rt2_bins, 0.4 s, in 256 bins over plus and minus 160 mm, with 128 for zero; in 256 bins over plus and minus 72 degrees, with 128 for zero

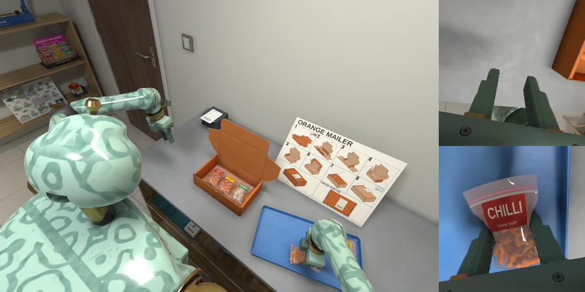R 452 -391 839, 0 1 -100, -95 -32 0, 42. L 489 299 998, 11 -21 -97, -3 -98 21, 30. Base. Camera 51 -277 1657, 58 40 -71, 59 -81 2

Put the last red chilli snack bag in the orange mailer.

0 128 128 140 128 128 128 159 128 128 128 128 128 128 184 128 128 128
